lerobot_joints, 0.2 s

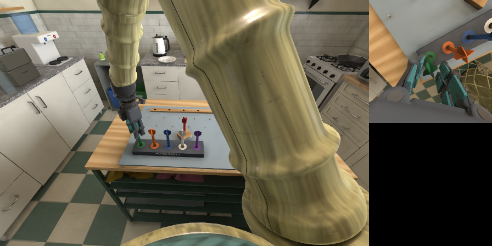R joints 147 -13 13 108 6 -38 83, 685 -19 144, -1 0 -100, -94 -34 1, 38. Torso joints 679. Base. Head -23 41. Camera 128 -33 635, 70 -29 -66, -38 -92 0
{"j1.pos": 147.3, "j2.pos": -13.1, "j3.pos": 12.8, "j4.pos": 107.6, "j5.pos": 6.3, "j6.pos": -38.3, "j7.pos": 82.8, "grip.pos": 34, "t1.pos": 678.7, "forward.pos": 0.0, "left.pos": 0.0, "turn_left.pos": 0.0, "pan.pos": -22.5, "tilt.pos": 41.0}

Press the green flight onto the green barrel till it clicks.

{"j1.pos": 147.7, "j2.pos": -13.0, "j3.pos": 12.9, "j4.pos": 107.6, "j5.pos": 6.3, "j6.pos": -38.6, "j7.pos": 82.8, "grip.pos": 34, "t1.pos": 678.8, "forward.pos": 0.0, "left.pos": 0.0, "turn_left.pos": 0.0, "pan.pos": -22.5, "tilt.pos": 41.1}
